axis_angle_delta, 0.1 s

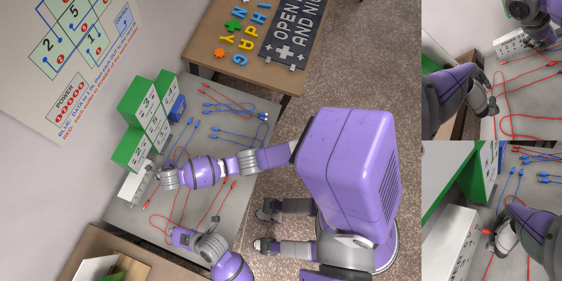R 633 -120 31, 53 23 -81, -24 -88 -41, 2, tips 18 35 105, 18 58 108, 6 45 63, -10 43 57. L 473 93 98, 3 -10 -99, -100 -2 -3, 12, tips 17 -28 106, 17 -66 107, 6 -43 74, -10 -40 66. Base. Camera 369 98 1094, 6 -35 -93, -99 -15 -1

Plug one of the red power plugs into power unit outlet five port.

right position: 0.5 -0.1 -0.1; rotation: 0.23 0.44 -0.87 0.4; gripper: 0.0; thumb: 0.0 0.4 -0.2; index: 0.1 -0.5 -0.2; middle: 0.0 0.0 0.0; ring: 0.0 0.0 0.0
left position: 0.0 0.0 0.0; gripper: 1.2; thumb: 0.0 -0.1 0.0; index: 0.0 0.0 0.0; middle: 0.0 0.0 0.0; ring: 0.0 0.0 0.0
base: 0.0 0.0 0.0
